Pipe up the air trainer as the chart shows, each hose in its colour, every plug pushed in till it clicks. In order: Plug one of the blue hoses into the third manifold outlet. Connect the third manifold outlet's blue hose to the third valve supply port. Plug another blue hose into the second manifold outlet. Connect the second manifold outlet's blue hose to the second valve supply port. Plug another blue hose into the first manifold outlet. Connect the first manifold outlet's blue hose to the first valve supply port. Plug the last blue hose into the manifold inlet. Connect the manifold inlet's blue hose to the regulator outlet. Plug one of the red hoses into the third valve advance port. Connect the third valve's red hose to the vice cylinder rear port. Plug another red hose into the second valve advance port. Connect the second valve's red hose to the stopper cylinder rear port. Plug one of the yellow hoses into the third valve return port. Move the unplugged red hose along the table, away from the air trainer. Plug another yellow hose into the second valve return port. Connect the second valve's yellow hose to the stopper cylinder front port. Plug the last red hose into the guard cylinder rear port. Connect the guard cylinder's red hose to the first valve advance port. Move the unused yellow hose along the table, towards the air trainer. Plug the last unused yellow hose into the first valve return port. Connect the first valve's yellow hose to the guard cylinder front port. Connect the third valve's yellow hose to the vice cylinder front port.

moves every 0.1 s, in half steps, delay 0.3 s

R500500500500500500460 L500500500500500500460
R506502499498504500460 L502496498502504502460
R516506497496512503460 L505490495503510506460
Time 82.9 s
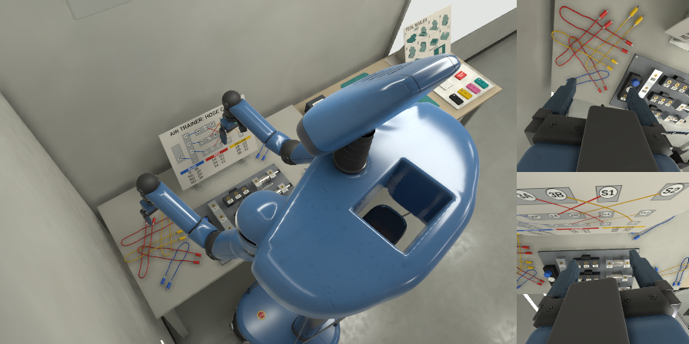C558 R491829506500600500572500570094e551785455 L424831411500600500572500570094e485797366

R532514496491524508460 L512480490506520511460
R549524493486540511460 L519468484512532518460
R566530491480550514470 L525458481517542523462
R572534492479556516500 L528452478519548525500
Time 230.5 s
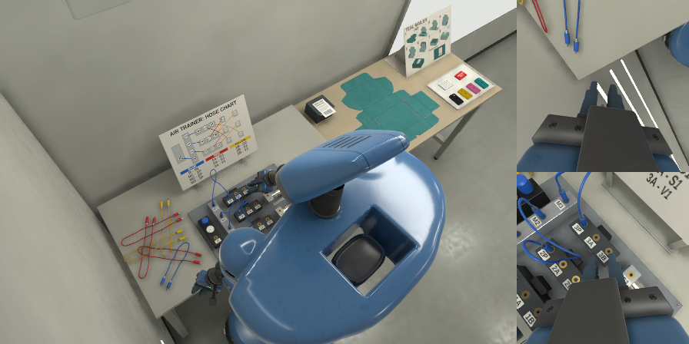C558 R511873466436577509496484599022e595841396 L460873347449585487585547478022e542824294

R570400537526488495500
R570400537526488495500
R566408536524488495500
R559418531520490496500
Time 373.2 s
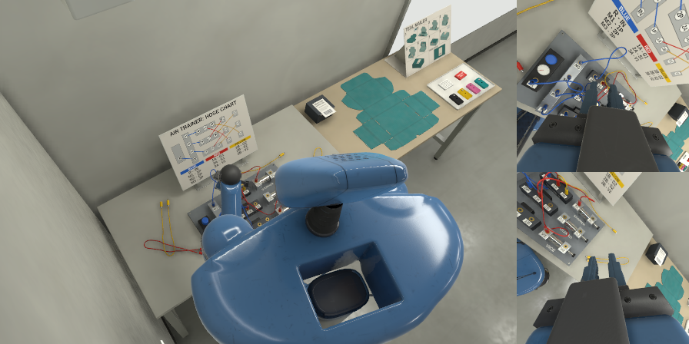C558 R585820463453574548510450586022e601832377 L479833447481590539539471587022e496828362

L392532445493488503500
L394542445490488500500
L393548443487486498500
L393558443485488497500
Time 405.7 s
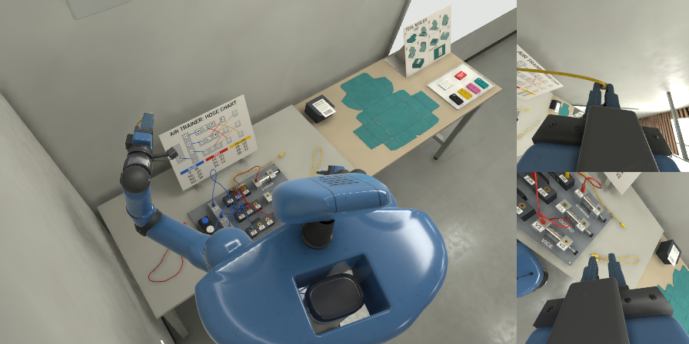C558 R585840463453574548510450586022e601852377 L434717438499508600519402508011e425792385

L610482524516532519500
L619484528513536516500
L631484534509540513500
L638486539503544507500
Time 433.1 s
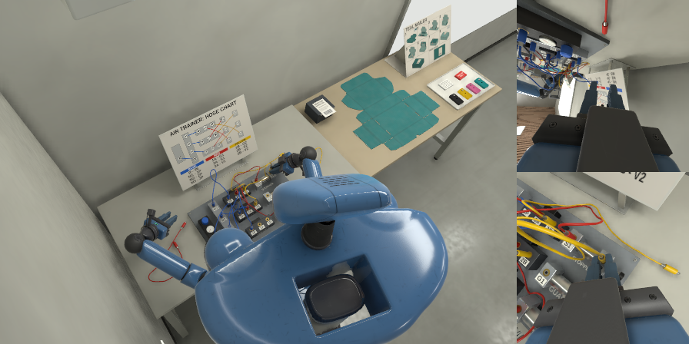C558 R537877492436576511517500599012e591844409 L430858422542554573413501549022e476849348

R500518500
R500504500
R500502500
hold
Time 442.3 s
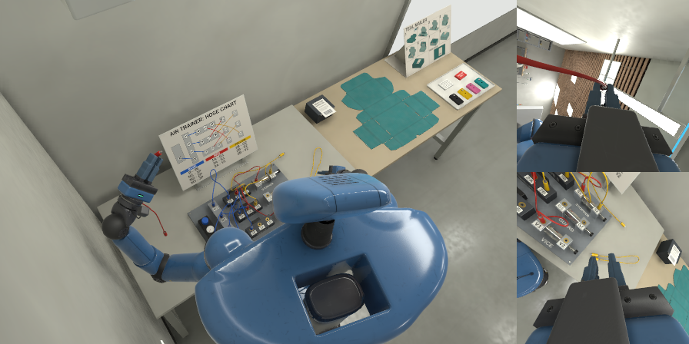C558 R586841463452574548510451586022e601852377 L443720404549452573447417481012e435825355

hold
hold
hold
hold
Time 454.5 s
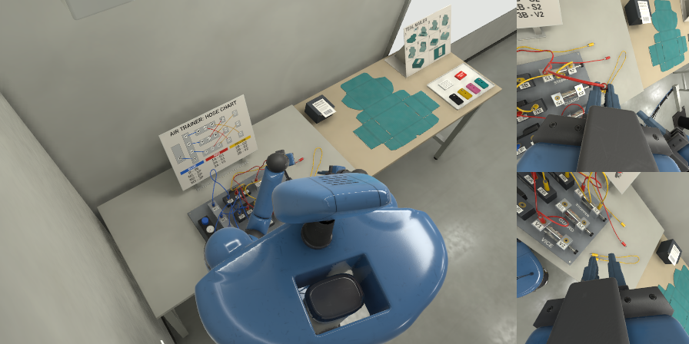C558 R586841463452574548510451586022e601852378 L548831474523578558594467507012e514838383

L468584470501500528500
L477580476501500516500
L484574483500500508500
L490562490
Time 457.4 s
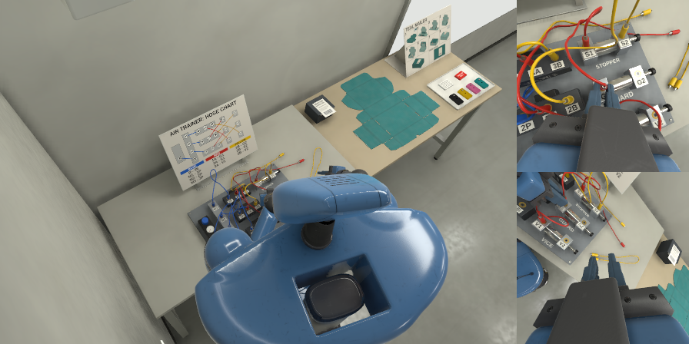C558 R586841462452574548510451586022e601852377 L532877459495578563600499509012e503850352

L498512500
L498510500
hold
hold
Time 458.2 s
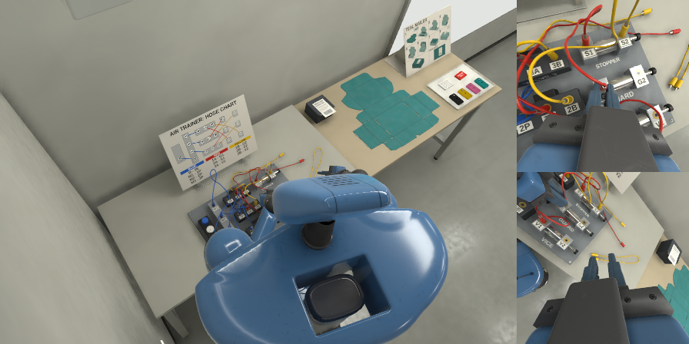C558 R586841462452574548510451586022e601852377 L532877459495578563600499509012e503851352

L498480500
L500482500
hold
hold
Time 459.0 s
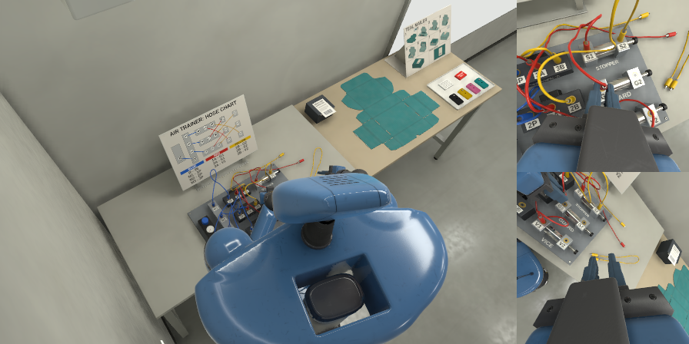C558 R586841463452574548510451586022e601852378 L532873459495579561600499509012e504850353

L500474490502500500500
L503474483
L503480475
L503492471
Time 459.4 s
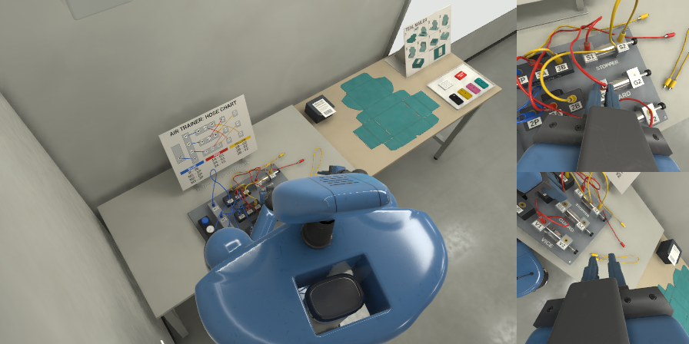C558 R586841463452574548510451586022e601852378 L532871458495579562600499509012e504850353

L502502469
L503512471
L502520477
L500526490
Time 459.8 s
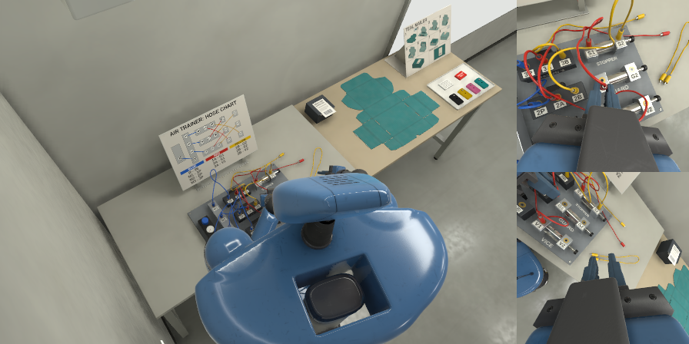C558 R586841463452574548510451586022e601852378 L533868453495578562600499509012e503851350

L501528504
L499520518
L497510529
L496504531
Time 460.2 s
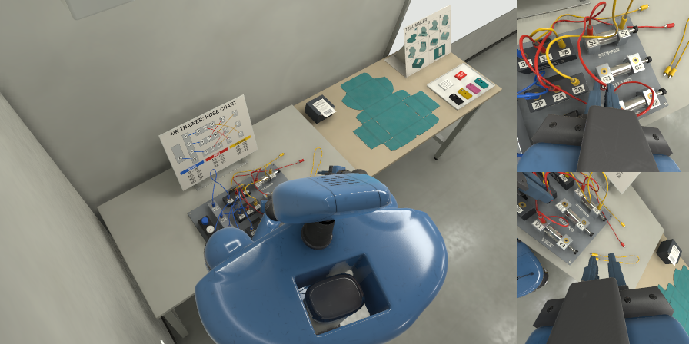C558 R586841462452574548510451586022e601852378 L533873449495578562600499509012e501851345

L496502533
L496500533
L496500531
L498498533
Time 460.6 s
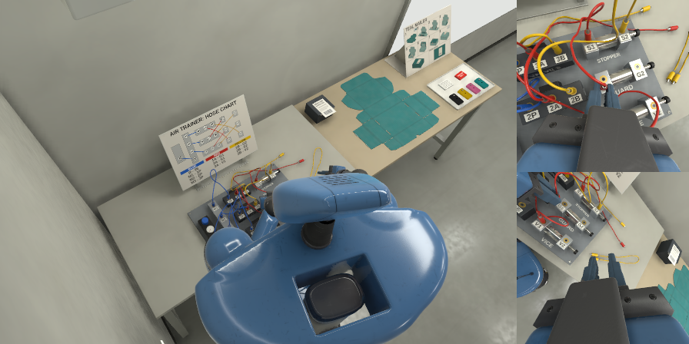C558 R586841463453574548510451586022e601852377 L533875455495578562600499509012e502851349

L498498531
L499496516
L500496500
L501494485
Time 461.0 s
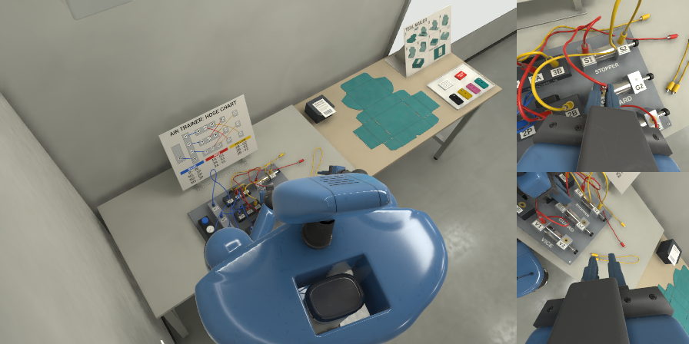C558 R586841463453574548510451586022e601852377 L532875463495578562600499509012e504850355

L501494475
L502494477
L501496485
L501498494
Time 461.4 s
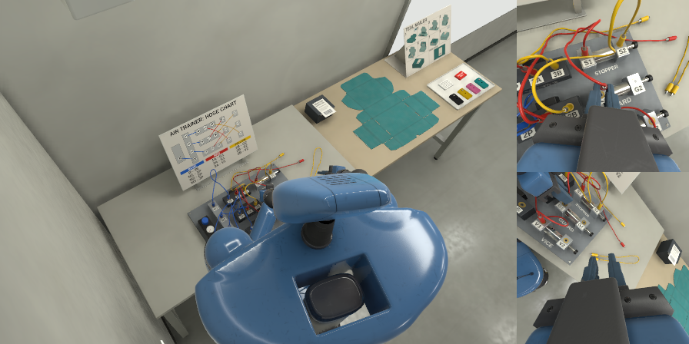C558 R586841463452574548510451586022e601852377 L532874462495578562600499509012e504850356

hold
hold
hold
hold
L502502498
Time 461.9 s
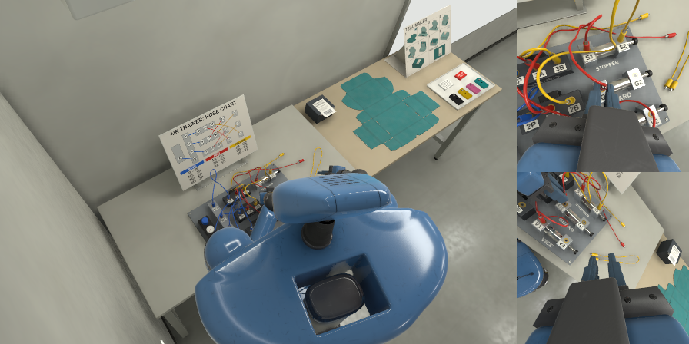C558 R586841463452574548510451586022e601852377 L532873459495578562600499509012e504850353

L502506498
L502510498
L500514500
L500514500
L500512498
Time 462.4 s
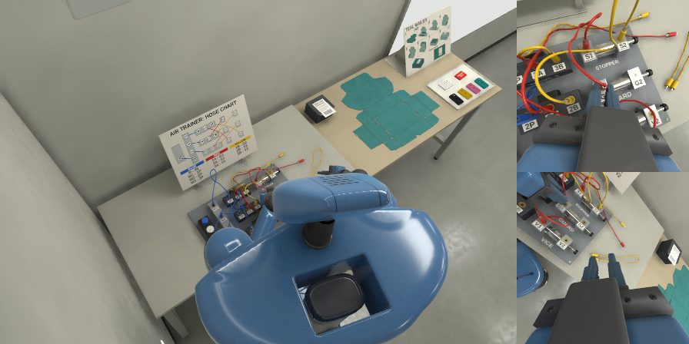C558 R586841463452574548510451586022e601852377 L532874459495578562600499509012e504850353

hold
hold
hold
L500514498
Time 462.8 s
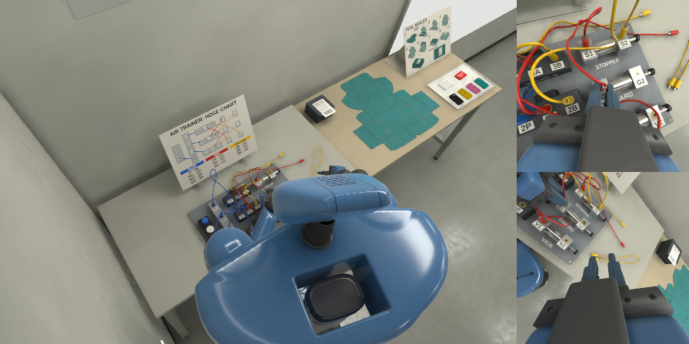C558 R586841462452574548510451586022e601852377 L532876459495578563600499509012e503850352

L499522496
L499526496
L499528496
L500518498
L500508500
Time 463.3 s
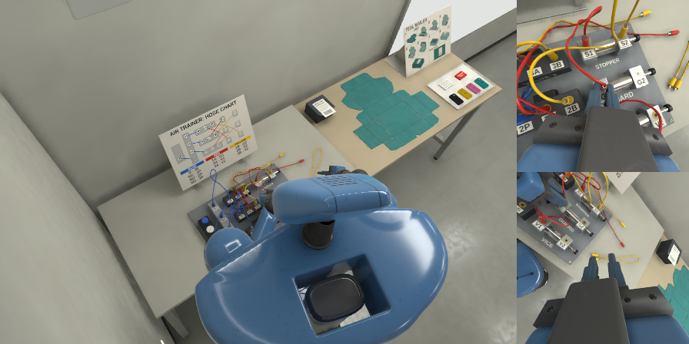C558 R586840462452574548510451586022e601852377 L532877459495577564600499509012e503851351

hold
L500506500
hold
hold
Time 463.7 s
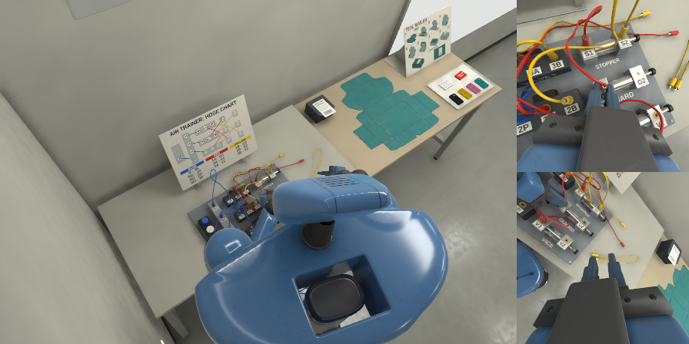C558 R586841462452574548510451586022e601852377 L532877459495577564600499509012e503851351

L500514498
L500522498
L499530496
L499534496
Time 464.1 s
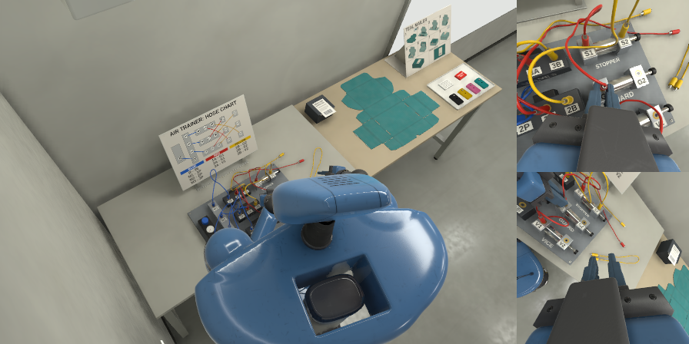C558 R586841462452574548510451586022e601852378 L532877459495578563600499509012e503851352

hold
hold
L500514498
L500502500
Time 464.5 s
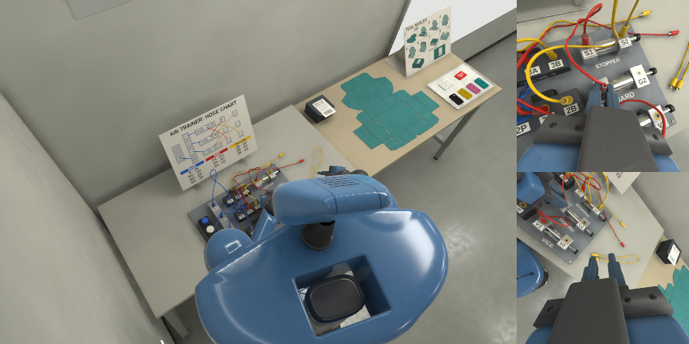C558 R586840462452574548510451586022e601851377 L532878459495576565600499509012e503851350

L500500500
hold
hold
L500500500500500500510
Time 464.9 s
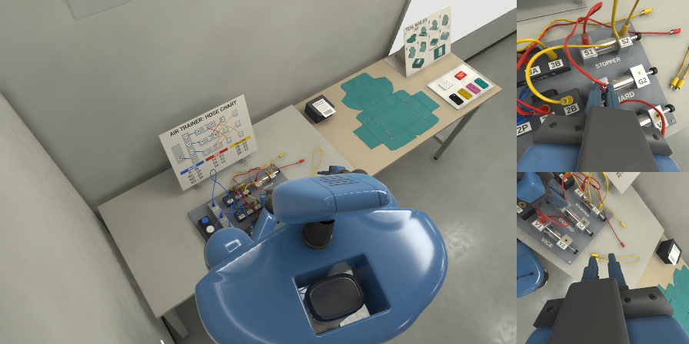C558 R586841463453574548510451586022e601852377 L532878459495578562600499509012e503851351

hold
hold
hold
R500502502500500498511 L500498498
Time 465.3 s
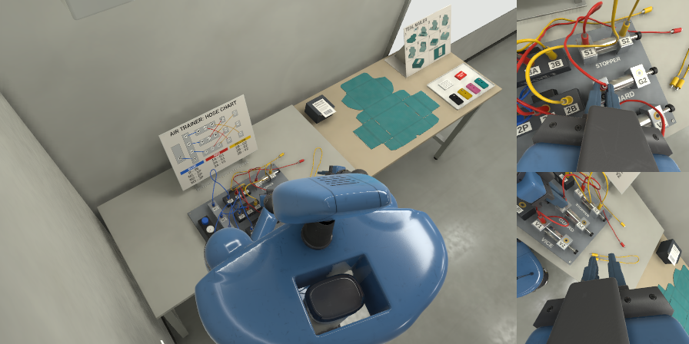C558 R586841462453574548510451586022e601852378 L532878459495578562600499509012e503851352

R498508511498498492500 L500490492
R494516523499498482500 L501480484498500500500
R491532547496496466500 L503466473492500500500
R488548567493494452500 L503450463485500499500
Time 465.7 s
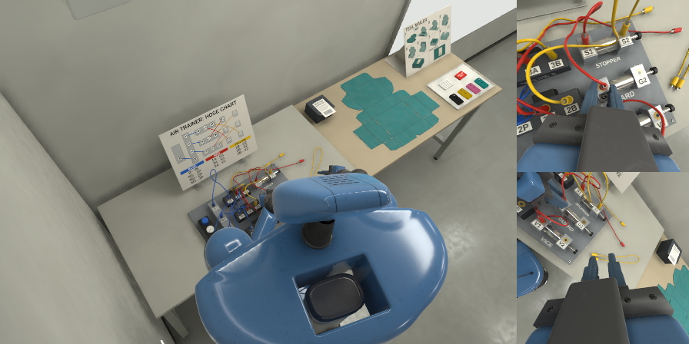C558 R586841463453575547509451587022e601852378 L532878459495578562600499509022e503851352

R485556582491494443500 L502434459479500498500
R484558589492494438500 L503424461473500497500
R485556590492492436500 L500416469477500498500
R487554590491492434500 L498414480485504497500
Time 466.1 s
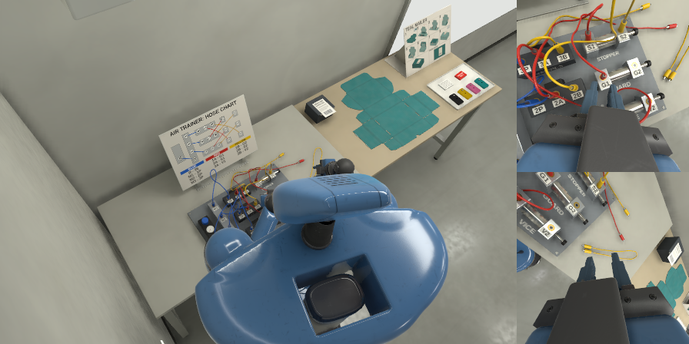C558 R584850475475587542492455589033e600851387 L533869452496583556600499509022e503851352

R487552590491492434500 L495422487492520481500
R486550586492492438500 L490432490499536465500
R486544578493494444500 L480446490509540462500
R487538570494494450500 L471456487515536462500
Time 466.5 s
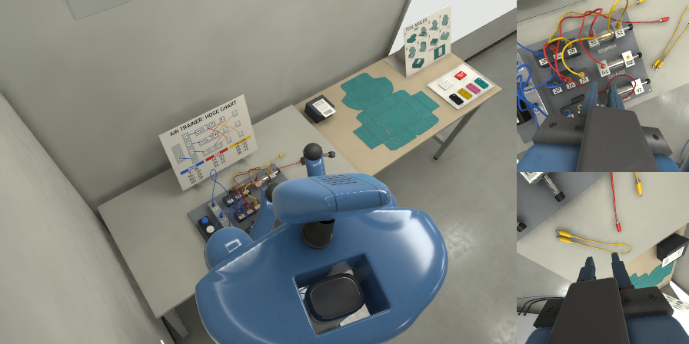C558 R581862495517592535468471590033e591846404 L533851446501590544600496505022e508848361

R489538559496494456500 L462466483520534466500
R491544547498494466500 L444474476527534468500
R496548531500496478500 L425482472536530473500
R498546513 L410490466543526482500
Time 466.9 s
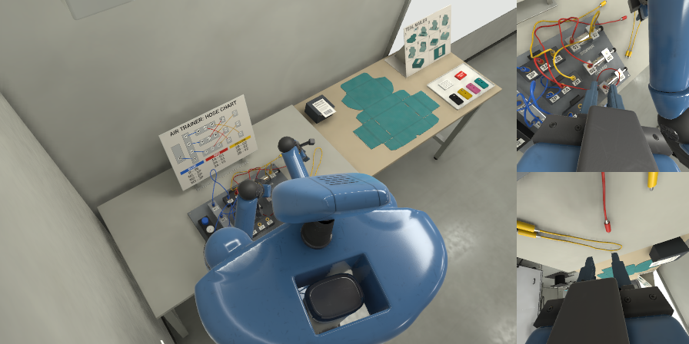C558 R578872512552580531456493590033e580837419 L528839443538581545592470476022e501849362

R500538502 L399498464546520495500
R502524500500500500500 L391504464547512511500
R502512500 L390508466542506529500
L390510466535502542500
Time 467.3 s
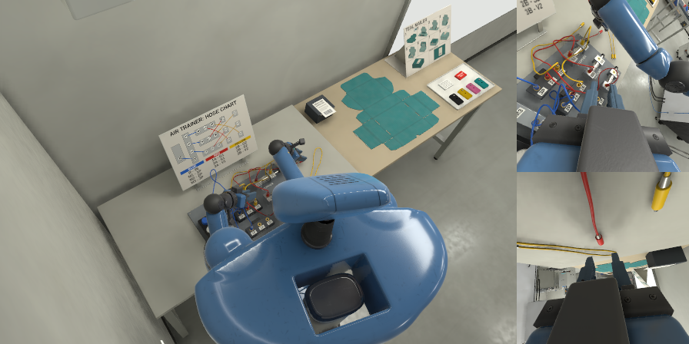C558 R577882517562572532454500589033e574829426 L510836437561558554578467447022e495851347

L394512467526500552500
L403514470516498560500
L409512473504500564500
L417512473496500564500
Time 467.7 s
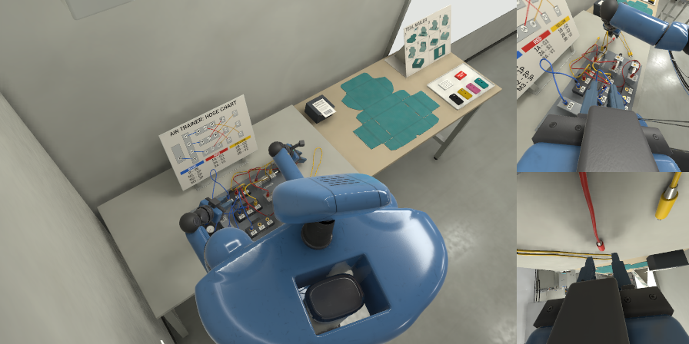C558 R577884517562572532454500589033e574829427 L486837429551553568579503438022e497852338

L424512476493500558500
L433510478490500545500
L443506480492498530500
L456504484
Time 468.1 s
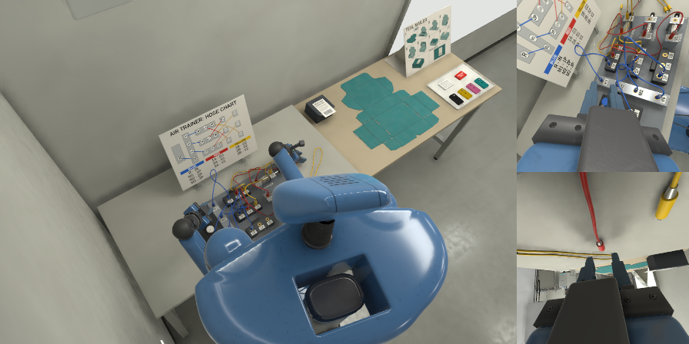C558 R577884517562572532454500589033e574829427 L467840423523568570568540439022e497852339

L469502490
L480502494
L491502498
L498500498
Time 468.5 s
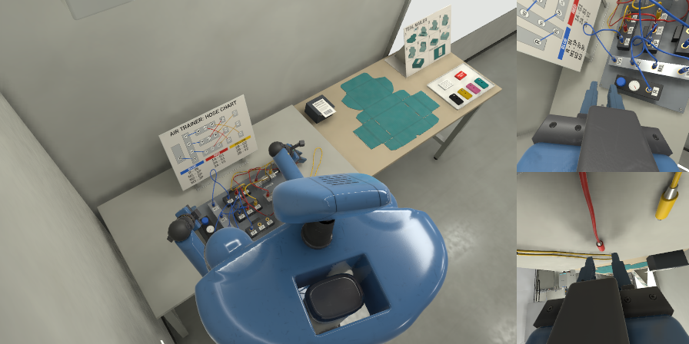C558 R577884517562572532454500589033e574829427 L455841419510573567560549437022e495852340

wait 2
R500500500500500500491
R500502500503498495500
R500506500506498491500
R500508498506498489500
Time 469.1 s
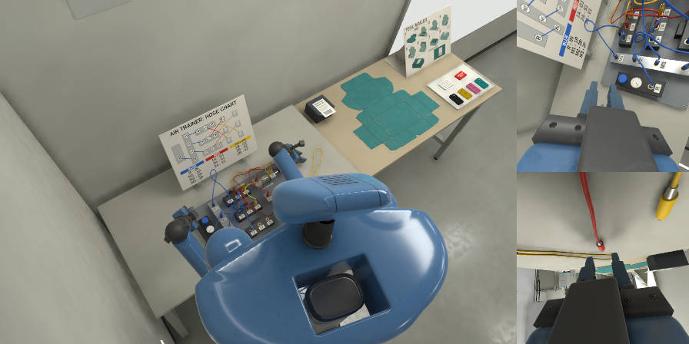C558 R577884517562572532454500589033e574829427 L454841418510574567560549437022e494852341

R498506500508496486500
R498508500508496488500
R500508500505498493500 L500500500
R500510500
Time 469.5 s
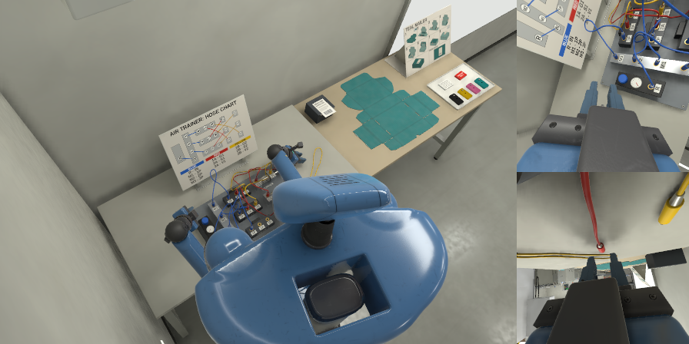C558 R577885517566567535453500588024e573829427 L454841418510574567560549437022e494852341

R500510500
R502510500
R500510500
R500510498
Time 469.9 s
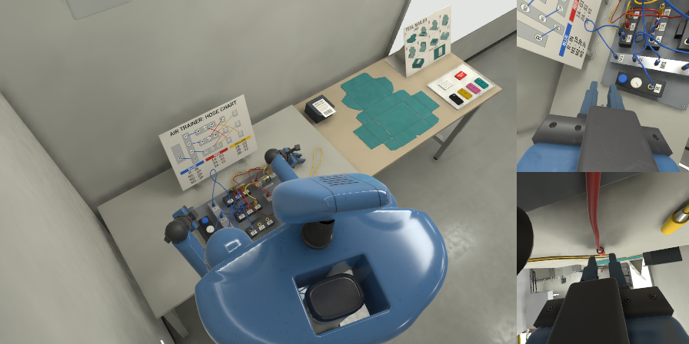C558 R577887517569562538451500587024e572828427 L454841418510574567560549437022e494852341

R500506500
hold
hold
R500500500500500500476
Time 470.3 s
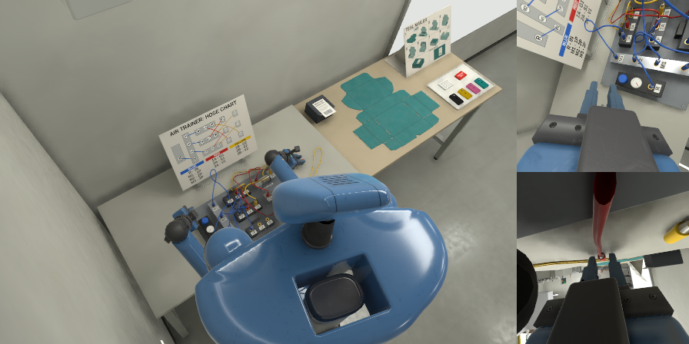C558 R577890517569562538451500587024e571827427 L454841418510574567560549437022e494852341

hold
hold
R500498498
hold
hold
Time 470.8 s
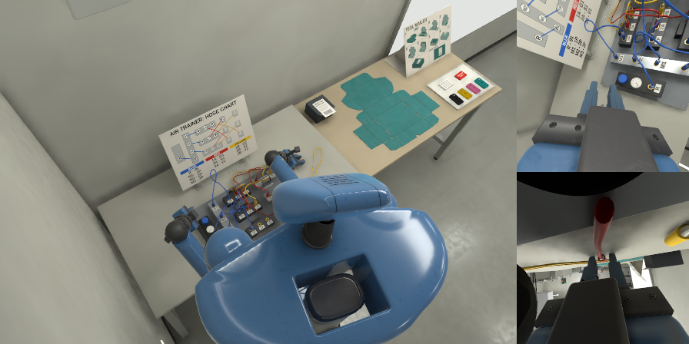C558 R577890517569562538451500587021e571827428 L454841418510574567560549437022e494852341

hold
hold
R500488502
R500472502
R498450502500504502500
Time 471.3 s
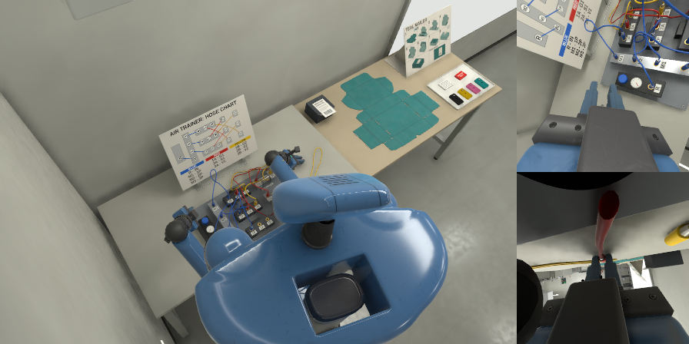C558 R577890517569562538451500587012e571827427 L454841418510574567560549437022e494852341

R498428500503508507500
R492406500514518522500
R485388497523528536500
R479380496530524541500
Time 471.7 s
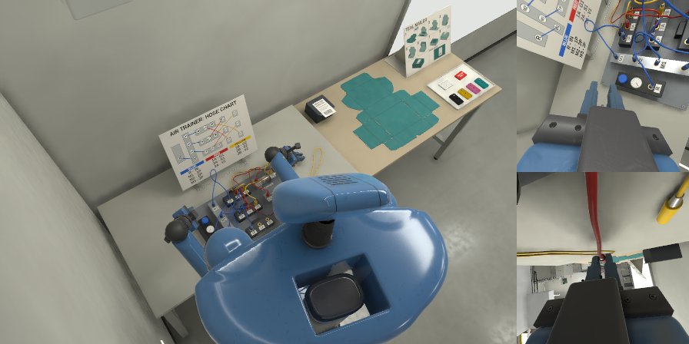C558 R577882518568563537453499588012e572829426 L454841418510574567560549437022e494852341

R472376493536514540500
R466376490539508541500
R461378489540502547500
R457382490536496552500
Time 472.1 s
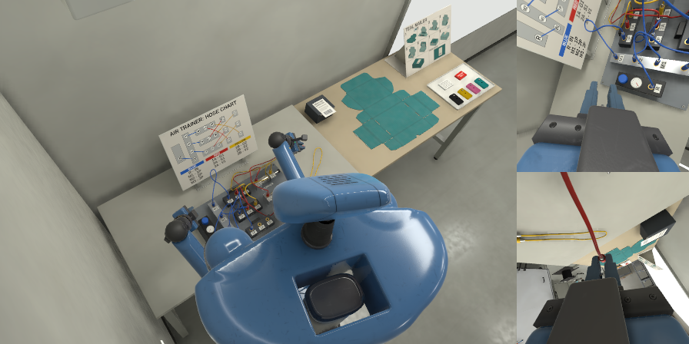C558 R573857517556572541471471591012e574832424 L454841418510574567560549437022e494852341

R455384490533490553500
R455384490531484555500
R453382489529478556500
R453378487524474552500
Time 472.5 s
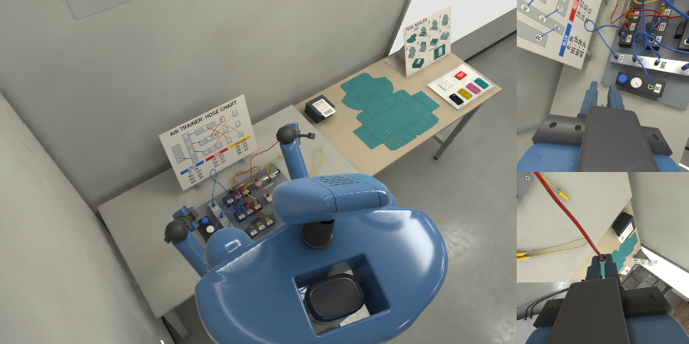C558 R564831515529573562488439578012e576834420 L454841418510574567560549437022e493852341

R450374483522470551500
R446376474521466547500
R442380464518464543500
R436402443511460537500
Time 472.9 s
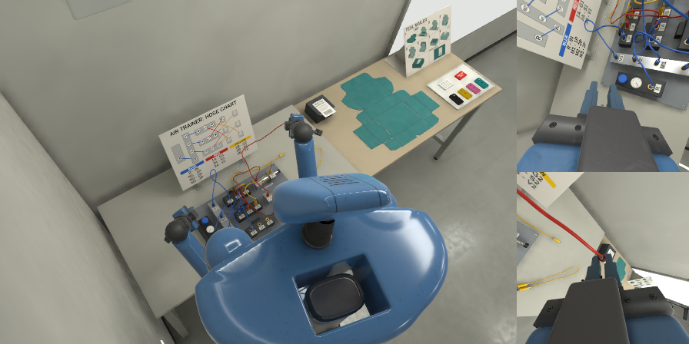C558 R554804511489562577504422563012e578833423 L454841418510574567560549437022e494852341

R430430422504458532500
R427466404499456529500
R426498390492454524500
R433530385482452522500
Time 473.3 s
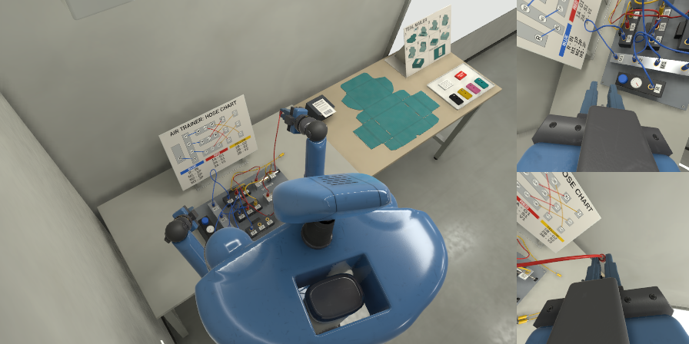C558 R540781501451545575511418556012e579829429 L454841418510574567560549437022e494852341

R445554384473452517500
R462576389464456515500
R476592399456462513500
R493604412451470509500
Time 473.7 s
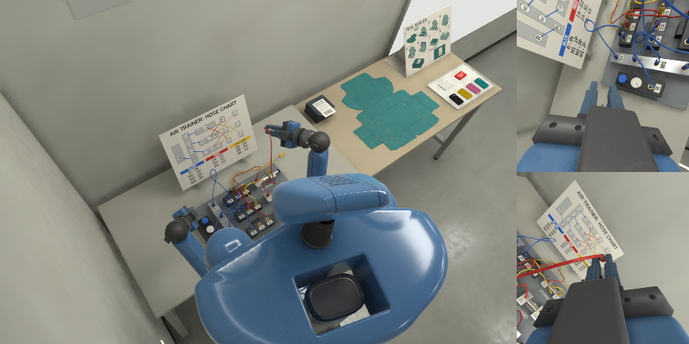C558 R525783477422539549505425566012e581834423 L454841418510574567560549437022e493852341

R505612422450478506500
R511616429449486502500
R513618432450494495500
R516618434455500488500
